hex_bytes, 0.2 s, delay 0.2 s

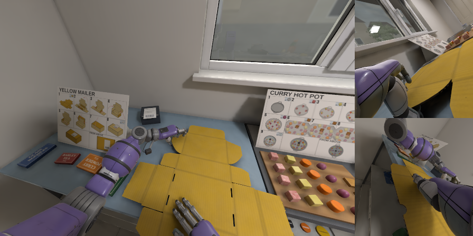R 53 523 68, -18 96 23, -60 -29 74, 28, tips 55 104 74, 26 141 101, 4 153 102, -18 145 98. L 16 478 439, 55 80 22, -74 60 -30, 29, tips 16 -16 107, 16 -78 107, 6 -43 75, -10 -40 66. Base. Camera 1283, 0 60 80, 100 0 0

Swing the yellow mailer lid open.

7F78058D17FA7DF877B4180080080080B81A7E5800800800800800800800800800800800800B24800800800800800800800800800800800800800800800
